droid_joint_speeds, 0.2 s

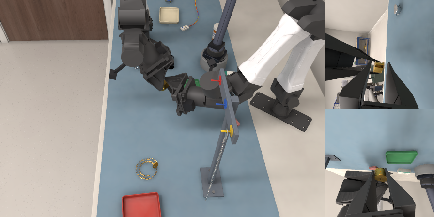R joints 37 10 98 65 53 -99, 300 -35 913, -29 54 -79, -70 -68 -21, 24. L joints 34 -1 149 -35 49 74, 271 -14 914, 21 -93 -29, -6 29 -96, 34. Camera 837 363 1624, -51 -36 -78, -59 80 2

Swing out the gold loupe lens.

[0.00, 0.00, 0.00, 0.00, 0.00, 0.00, 0.82, 0.00, 0.03, -0.04, 0.00, 0.00, 0.00, 0.55]
